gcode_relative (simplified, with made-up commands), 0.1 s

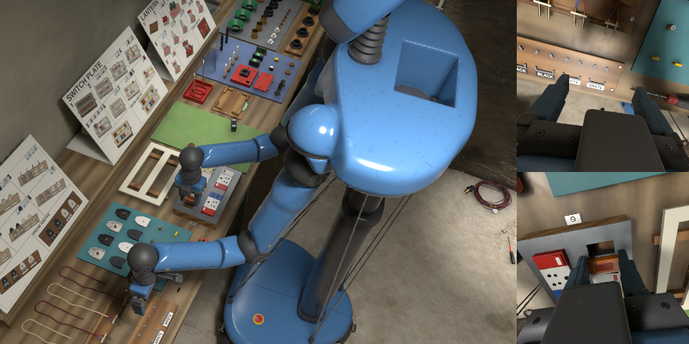R 427 61 58, 0 -1 -100, 100 -6 0, 43. L 405 456 127, 0 0 -100, 0 -100 0, 94. Base. Camera 84 985 1508, 9 -61 -79, -95 -28 11

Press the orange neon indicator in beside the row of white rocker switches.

T1 G91 G1 X-0.1 Y0.0 Z-1.5 A0.0 B0.0 C0.0 S34.0
